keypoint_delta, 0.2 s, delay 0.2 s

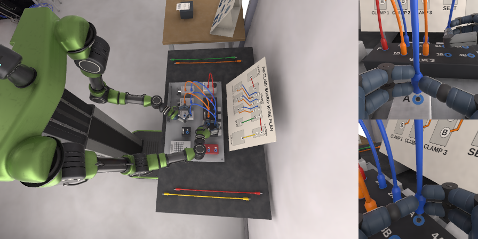R 108 1095 367, 72 23 66, 69 -12 -71, 4, tips 0 -8 128, 12 12 131, -12 13 132. L -47 1100 432, 97 25 4, 1 11 -99, 4, tips 0 9 127, 12 -12 131, -12 -12 132. Base. Camera 2014, -11 94 33, 99 11 0

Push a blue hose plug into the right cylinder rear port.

R500512500502500497496501503t500508496i500492496m500490494 L501512500500499504500500495t500493496i500508496m500510494 B500500500
